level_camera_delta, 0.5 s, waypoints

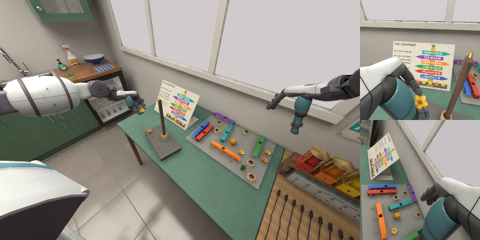R 410 318 363, 1 100 0, -5 0 100, 119, tips 21 -14 152, 30 130 154, 6 130 155. L -243 465 596, 48 86 -15, -30 0 -95, 19, tips 22 -30 153, 23 -83 155, 9 -55 80. Base. Head 22 43. Camera 753, 0 68 73, 100 0 0

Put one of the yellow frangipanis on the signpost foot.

R500500500t500500500i500500500m500500500 L500683501501517500485t501486497i502513497m500500500 B500500500
